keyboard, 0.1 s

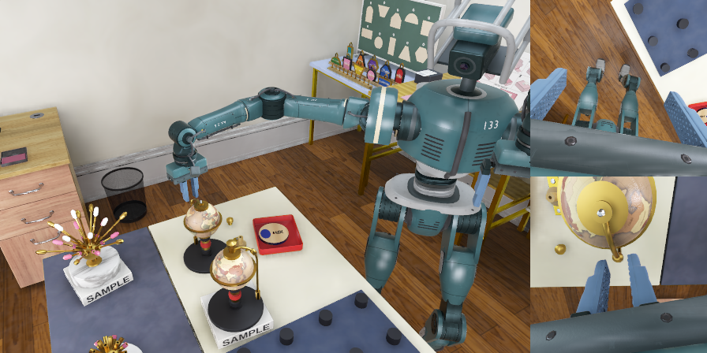R -231 729 1001, 0 100 0, -77 0 -64, 22. L 461 467 606, 0 100 0, -96 0 28, 110. Base. Camera 1723, 0 55 83, 100 1 0

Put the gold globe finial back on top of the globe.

R> d4 r10 w5 q2 z22
